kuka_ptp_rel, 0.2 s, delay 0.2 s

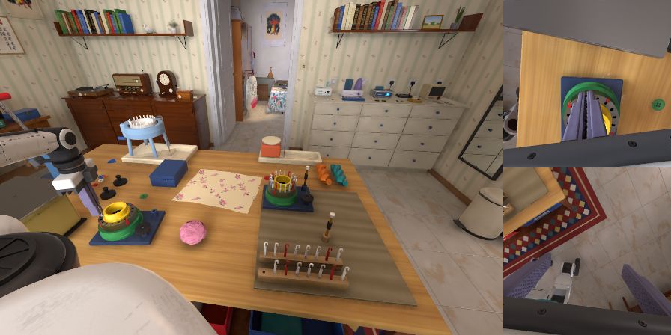R joints 129 46 -101 93 -62 106 -132, 432 -250 384, 0 0 -100, 0 -100 0, 128. L joints 77 114 -97 63 103 -76 95, 106 778 100, 0 0 -100, 53 85 0, 3. Torso joints 381. Base. Head 46 32. Camera 133 64 573, 59 61 -52, 72 -70 0

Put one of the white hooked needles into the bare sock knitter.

L: PTP_REL {A1 0.09, A2 -0.15, A3 -0.45, A4 -0.15, A5 0.18, A6 0.32, A7 -0.08}
L: GRIP(0.0)
